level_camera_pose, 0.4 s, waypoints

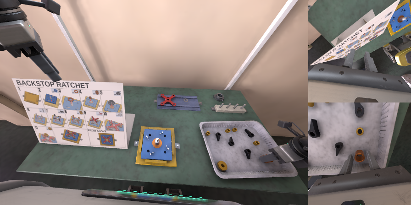R 472 471 96, 0 100 0, 98 0 19, 41. L -282 169 248, 0 100 0, 63 0 -78, 30. Base. Head 4 50. Camera 500, 0 77 64, 100 0 0
R618618274500600500598500519041 L429542312500600500563500422030 B500500500 E500500

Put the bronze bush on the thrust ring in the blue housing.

R618618274500600500598500519001 E499500
